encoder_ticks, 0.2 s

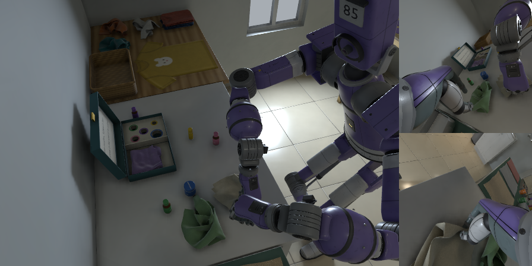R joints 107 10 -93 88 71 -62 -24, 491 102 26, 30 -26 -92, -13 94 -31, 0, tips 14 36 123, 17 52 124, 7 44 64, -10 43 57. L joints 72 55 -20 98 89 -72 -27, 559 249 193, 17 -20 -97, -62 74 -26, 14, tips 15 -27 124, 15 -67 125, 6 -44 74, -10 -40 66. Torso joints 371. Base. Camera 750 624 971, -15 -68 -72, -96 27 -5
3262,2162,990,3051,2852,1346,1772,0,14,36,123,17,52,124,7,44,64,-10,43,57,2866,2668,1825,3166,3062,1230,1737,14,15,-27,124,15,-67,125,6,-44,74,-10,-40,66,371,0,0,2048

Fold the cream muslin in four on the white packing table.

3262,2162,991,3052,2852,1346,1772,13,15,24,124,15,69,125,6,43,72,-10,40,64,2866,2668,1825,3166,3062,1230,1737,14,15,-27,124,15,-68,125,6,-44,75,-10,-40,66,371,0,0,2048
